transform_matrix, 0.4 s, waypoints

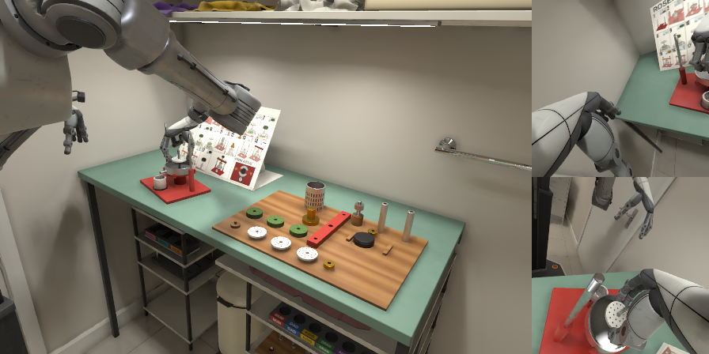R 592 29 958, -1 0 -100, -46 89 0, 44, tips 14 20 134, 26 80 135, 7 81 135, -11 46 60. L 370 238 1032, 0 0 -100, -82 -57 0, 104, tips 9 10 133, 25 -112 135, 6 -113 135, -11 -113 131. Base. Camera -316 -718 1370, 84 38 -38, 43 -90 3
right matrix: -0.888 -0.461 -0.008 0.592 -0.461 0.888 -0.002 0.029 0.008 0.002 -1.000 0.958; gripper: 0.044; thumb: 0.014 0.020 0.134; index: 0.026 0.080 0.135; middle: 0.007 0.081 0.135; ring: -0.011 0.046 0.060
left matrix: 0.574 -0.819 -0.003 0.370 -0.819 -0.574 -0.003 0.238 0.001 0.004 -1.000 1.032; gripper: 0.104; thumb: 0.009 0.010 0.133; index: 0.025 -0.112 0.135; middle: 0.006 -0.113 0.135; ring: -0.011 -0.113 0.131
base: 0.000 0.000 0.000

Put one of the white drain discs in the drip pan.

right matrix: -0.889 -0.457 0.001 0.592 -0.457 0.889 -0.004 0.029 0.001 -0.004 -1.000 0.943; gripper: 0.030; thumb: 0.014 0.021 0.134; index: 0.026 0.079 0.135; middle: 0.007 0.080 0.135; ring: -0.011 0.045 0.060
left matrix: 0.574 -0.819 -0.002 0.370 -0.819 -0.574 -0.001 0.237 0.000 0.002 -1.000 1.032
base: 0.000 0.001 0.000
